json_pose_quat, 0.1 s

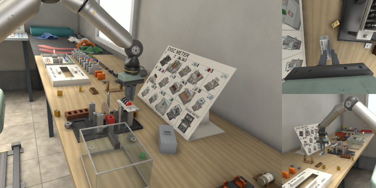R 627 -97 44, 0 0 -100, -99 -17 0, 14. Base. Camera 229 -834 414, 49 79 -38, 87 -49 10
{"arm": {"position": [0.627, -0.097, 0.044], "rotation": [0.000, 0.763, -0.646, -0.001], "gripper": 0.014}, "base": [0.000, 0.000, 0.000]}

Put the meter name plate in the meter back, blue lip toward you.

{"arm": {"position": [0.627, -0.097, 0.042], "rotation": [0.000, 0.765, -0.645, 0.000]}}
